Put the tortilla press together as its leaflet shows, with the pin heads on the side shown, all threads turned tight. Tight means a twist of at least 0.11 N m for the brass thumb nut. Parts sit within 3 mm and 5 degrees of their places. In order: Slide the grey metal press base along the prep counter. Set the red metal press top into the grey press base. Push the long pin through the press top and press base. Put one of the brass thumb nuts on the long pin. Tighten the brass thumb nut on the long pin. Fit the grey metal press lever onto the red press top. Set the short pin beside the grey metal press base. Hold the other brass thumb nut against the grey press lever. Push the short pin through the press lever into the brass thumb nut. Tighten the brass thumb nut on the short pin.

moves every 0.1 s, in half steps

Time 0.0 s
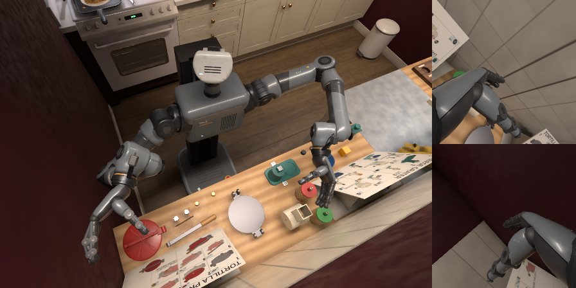C563 R451648260547515413414486451096t517487622i529606624m506607625r482607621e407724326 L594694301434518427427459555096t517513622i529394624m506393625r482393621e628683435

hold
Lm500502500
Lm500519499r501511502
Lm500544486r504542495
Li500501500m500555464r505563468
Lm500541458r504551450
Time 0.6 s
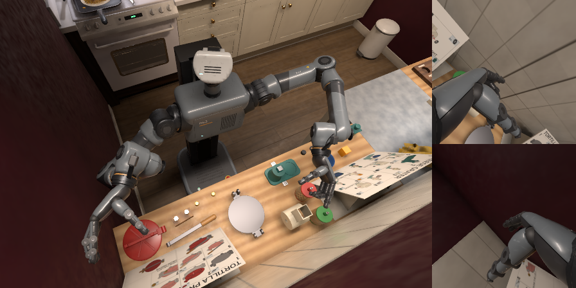C563 R451648260547515413414486451096t517487622i529606624m506607625r482607621e407724326 L594694301434518427427459555080t517513622i529395624m506439609r486438613e628683435

Lm500517470r501523457
Lm500504487
Lm500501494r500501493
Lm500500495r500499495
Rm500498500
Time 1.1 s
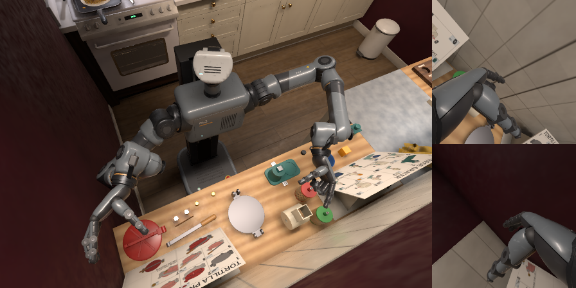C563 R451648260547515413414486451096t517487622i529606624m506607625r482607621e407724326 L594694301434518427427459555071t517513622i529395624m506456577r487461569e628683435

Rm500481499r501490501
Rm500456486r504458495
Ri500499500m500445464r505437468
Rm500459458r503450449
Rm500483470r501478455
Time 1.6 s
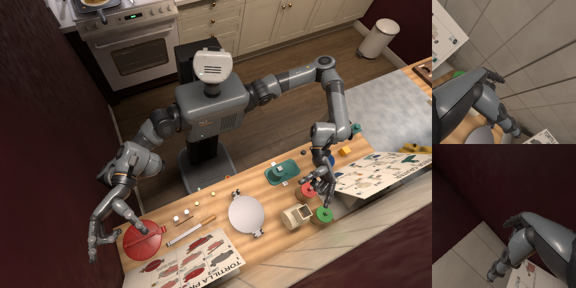C563 R451648260547515413414486451071t517487622i529605624m506545586r487541581e407724326 L594694301434518427427459555071t517513622i529395624m506456575r487460567e628683435

Rm500496487
Rm500499494r500500492
Rm500500495
L500498500500500503500
L497492500499500508500
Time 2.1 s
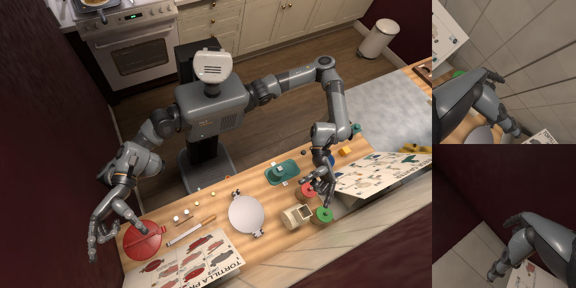C563 R451648260547515413414486451071t517487622i529605624m506544575r487540567e407724326 L594694301434517427428458555071t517513622i529395624m506456575r487460567e628683435

L494482499497498520500
L492470499493496535500
L489458498493494550500
L489448498492494563500
L492438499492494576500e508526497
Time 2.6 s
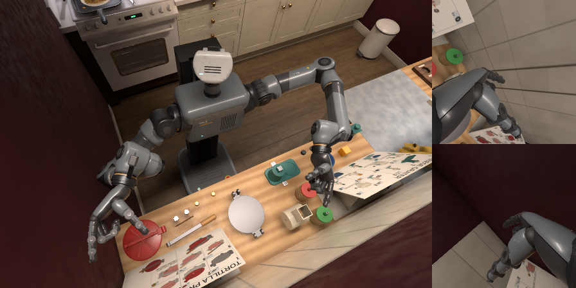C563 R451648260547515413414486451071t517487622i529605624m506544575r487540567e407724326 L592682300438484423449433555071t517513622i529395624m506456575r487460567e628684435

L497428500491496592500e509532496
L506422501493496605500e508530494
L516422501495498614500e508532491
L526424501498502624500
L536432498500504634500
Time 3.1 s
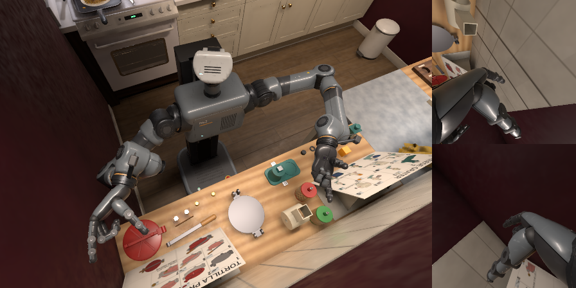C563 R451648260547515413414486451071t517487622i529605624m506544575r487540567e407724326 L597659300486438423532424556071t517513622i529395624m506456575r487460567e630692433

L544446495504508642500
L544462489506512645500
L541478482511518649500
L534496475515522651500
L522512469519524653500
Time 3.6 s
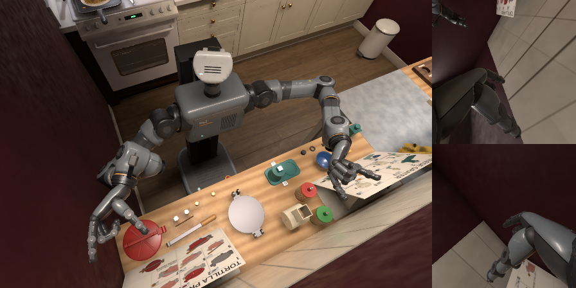C563 R451648260547515413414486451071t517487622i529605624m506544575r487540567e407724326 L610654295545478414589517542071t517513622i529395624m506456575r487460567e633701425

L507526462525526651500
L489538458529528646500
L471546457534528642500e503520453
L452554456538526634500e501514452
L441562457543522625500e499512448
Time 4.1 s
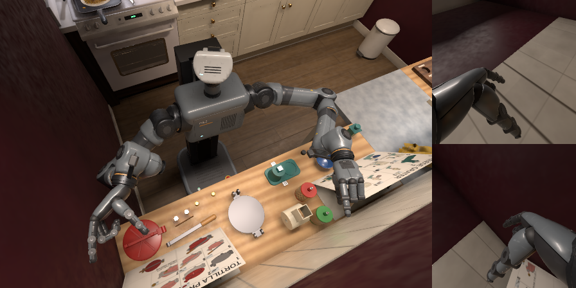C563 R451648260547515413414486451071t517487622i529605624m506544575r487540567e407724326 L601669283501549413519586548071t517513622i529395624m506456575r487460567e633707412

L432572459550518615500e497512450
L425582463556514603500e496508451
L422594469560510590500e494508452
L420598477562506576500e494502455
L425594486561504562500e493498458
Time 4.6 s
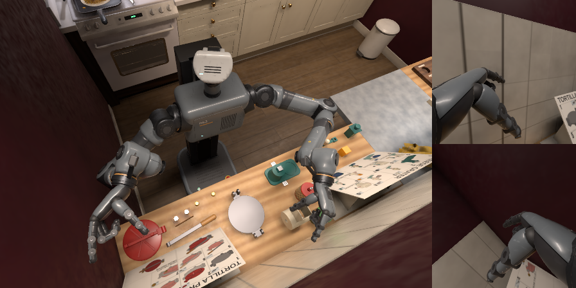C563 R451648260547515413414486451071t517487622i529605624m506544575r487540567e407724326 L578694276443564449465537586071t517513622i529395624m506456575r487460567e632709399

L431586494554502549500e494498465
L440572503547500537500e494500472
L450556507540500527500e494498475
L463540507529500518500e494496479
L476524505518500511500e498500491
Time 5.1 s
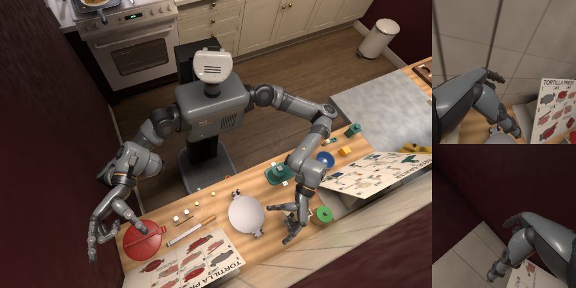C563 R451648260547515413414486451071t517487622i529605624m506544575r487540567e407724326 L564710278425559472460493591071t517513622i529395624m506456575r487460567e630709391

L490512503509500506500e499498496
hold
hold
hold
R501498502i500499501
R506486505501496502500t500506502i499489502
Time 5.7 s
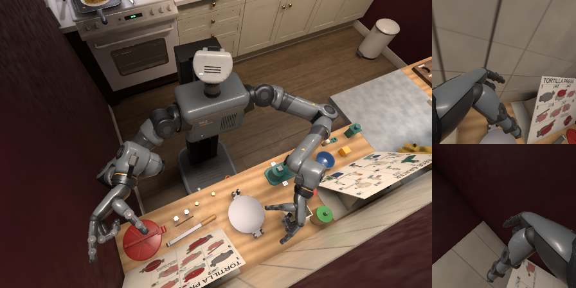C563 R452648260548515413414486450070t517487622i529604624m506544575r487540567e407724326 L563710278424559473460490591071t517513622i529395624m506456575r487460567e630709391

R514468509501492502500t500511502i498484502
R526442515504486502500t500512501i499487500
R538420521506480505500t500512500i499491499
R545408527505478506500t500510500i499490500e507400472
R549406529505476506500t500512500i499488500
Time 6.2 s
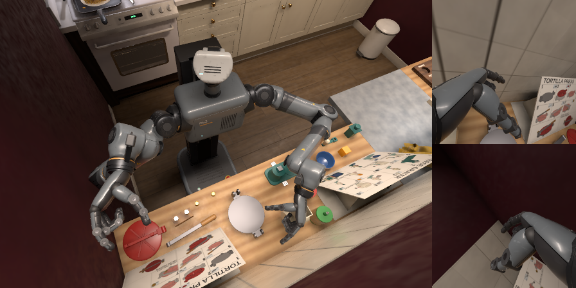C563 R461629265560521423424485437042t517505624i527583625m506544575r487540567e409707319 L563710278424559473460490591071t517513622i529395624m506456575r487460567e630709391

R552412533508472507500t500512500i499488500
R556420535508470507500t500510500i499490500
R562430536508468507500t500509500i500495500
R567438537509466508500t500507500i500497500
R571442539509462508500t500499499i500495499
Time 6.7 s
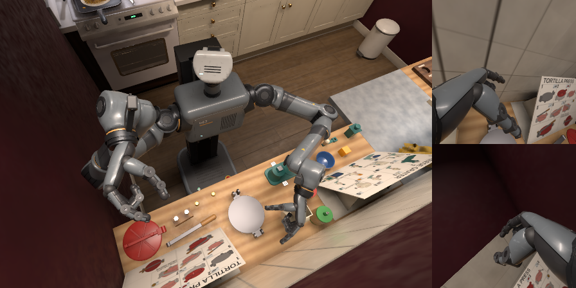C563 R478610275577532444446487417021t517520624i526571625m506544575r487540567e415683315 L563710278424559473460490591071t517513622i529395624m506456575r487460567e630709391

R575444541509460508500t501508498i499487497m500499498r500500498
R579446543509460508500t500503500i500501500m500499500r500501500
R582450543509458508500t500509499i500496499m500500499r500500499e554438492
R584452542510458510500t499499501i500507502m500500501r500500501e548438501
R577456540509462508500i500504501e554442502
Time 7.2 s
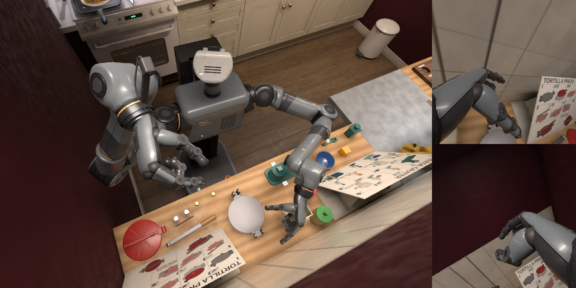C563 R500597288588543479481492402014t517525623i525567625m506544574r487540566e429666312 L563710278424559473460490591071t517513622i529395624m506456575r487460567e630709391

R559466533506470505500
R540478520505480504500
R519490508
hold
hold
